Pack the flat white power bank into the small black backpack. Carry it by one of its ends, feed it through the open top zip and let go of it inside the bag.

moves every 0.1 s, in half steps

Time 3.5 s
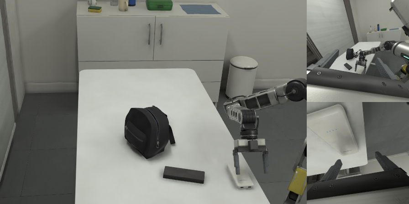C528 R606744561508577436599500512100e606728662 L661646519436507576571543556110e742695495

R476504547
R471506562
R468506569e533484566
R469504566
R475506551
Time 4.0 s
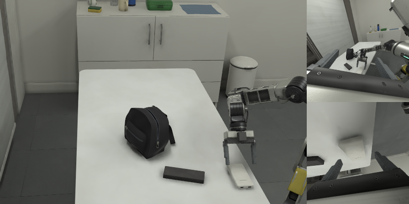C528 R598745577508576436599500512098e612724678 L661646519436507576571543556110e742695495

R483504537
R491502518
R497502505
hold
hold
R499510498500500500493
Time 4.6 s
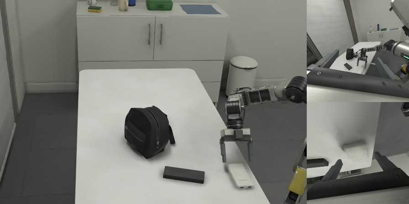C528 R597745581508577436599500512098e616725681 L661646519436507576571543556110e742695495

R497520497500500500490
R499530496
R500534497
R500528497
R500520497
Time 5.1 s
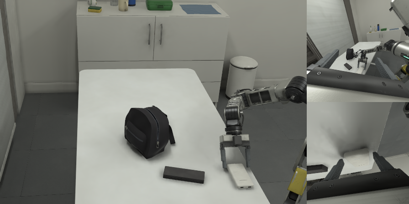C528 R597752580508577436599500512088e617727680 L661646519436507576571543556110e742695495

hold
hold
hold
R500500500500500500460
R500500500500500500460
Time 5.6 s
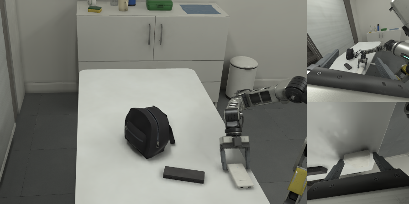C528 R596753580508577436599500512074e618727680 L661646519436507576571543556110e742695495

R500500500500500500460
R500500500500500500490
R500496500500500500490
R500488500500500500490
R498472501
R497456503
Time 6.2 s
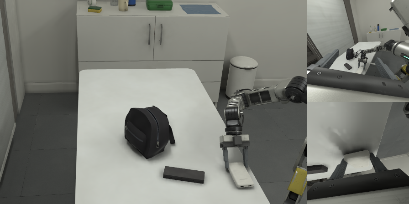C528 R596752580508577437599500512067e617726680 L661646519436507576571543556110e742695495

R493444503
R485438504
R485444504
R488460504
R493476503
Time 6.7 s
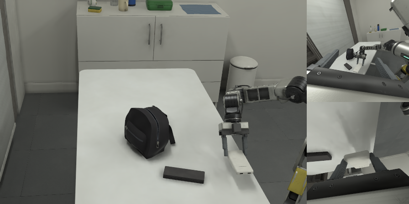C528 R593737581508577436599500512067e612721679 L661646519436507576571543556110e742695495

hold
hold
hold
R494492502500496503500
R487484506503492507500
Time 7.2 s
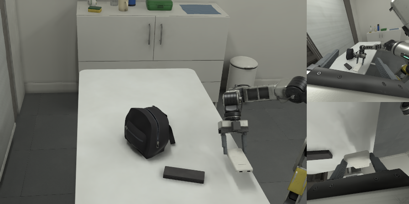C528 R593736581508577437599501513067e611720679 L661646519436507576571543556110e742695495

R476472512510484512500
R465462518515478519500
R456450522517472525500
R449444526520468528500
R445442527523468528500
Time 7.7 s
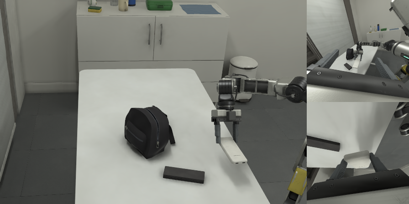C528 R583725586505587450592515536067e603703677 L661646519436507576571543556110e742695495

R445444527523468528500
R446444526521466529500
R446446526521466529500
R443446525522466531500
R443448525522466531500
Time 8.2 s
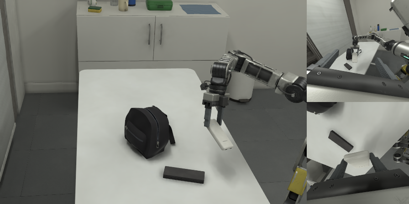C528 R568710594493595470570526566067e601673674 L661646519436507576571543556110e742695495

R443450525523468528500
R443452525523468528500
R443452525521466529500
R443454525521466529500
R442456524523466528500
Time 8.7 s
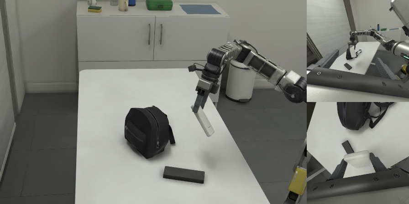C528 R552698601474595485538524589067e603660670 L661646519436507576571543556110e742695495

R442458524524466530500
R444460522522466531500
R444464522521466529500e500496497
R444466522523466528500e499500498
R442468524523468528500
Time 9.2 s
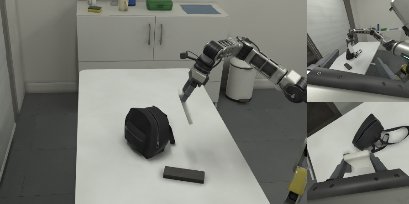C528 R536688607452588494503509600067e603657668 L661646519436507576571543556110e742695495

R442470521522468531500
R444474520522466531500
R444478520523466528500
R445480521523466528500
R444482520524466530500
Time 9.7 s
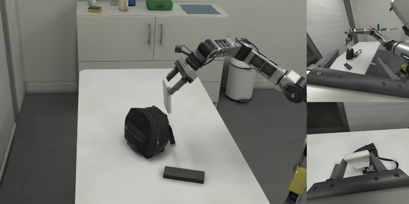C528 R521681613432573492472484595067e603659670 L661646519436507576571543556110e742695495

R445486518524468530500
R451490516520470525500
R460494514518474522500
R472496510513482516500
R482496507508490509500
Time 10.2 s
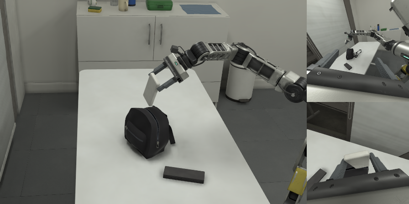C528 R509679617421560486456462581067e602665673 L661646519436507576571543556110e742695495

R493496503504496505500
R498498501
R502498499501498502500
hold
hold
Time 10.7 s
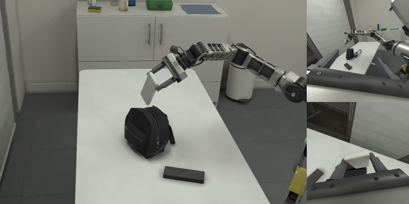C528 R508679617420558484454458578067e602666674 L661646519436507576571543556110e742695495

R500506503498502501500
R500514503
R499524506e495526507
R499532506501502502500e493538508
R500538503e492540506
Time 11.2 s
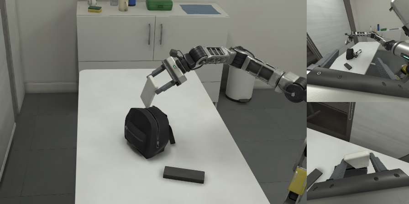C528 R508684618419557485456458579067e602672675 L661646519436507576571543556110e742695495

R501540502501500502500e495534507
R501538502503500503500e497532505
R500540500504500502500
R497548503505500503500
R497552505508502507500
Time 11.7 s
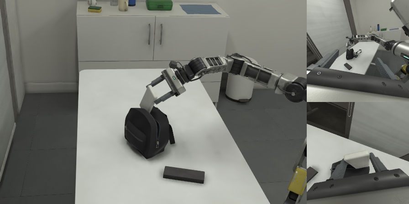C528 R507695619418556487457455578067e601682677 L661646519436507576571543556110e742695495

R497558505511502507500
R494560505513502507500e499538498 Le500500500
R492562506513502507500e501516502
R492560509513504507500
R489558506512506506500
